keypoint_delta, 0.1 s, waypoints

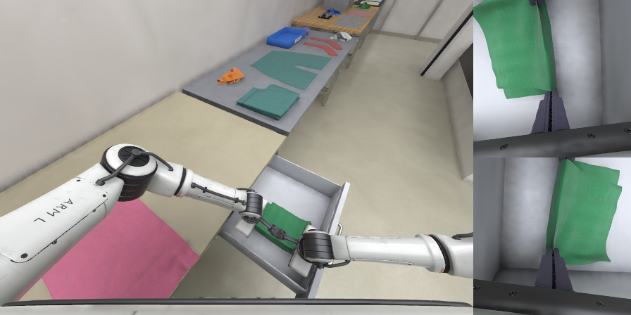R 216 698 140, 10 98 15, 55 -18 81, 2. L 65 697 242, 10 98 15, -55 18 -82, 2. Base. Head 0 50. Camera 1373, 0 77 64, 100 0 0

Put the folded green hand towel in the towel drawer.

R499505498497501495502499502 L497506496503499504498501496 B500500500 E499499
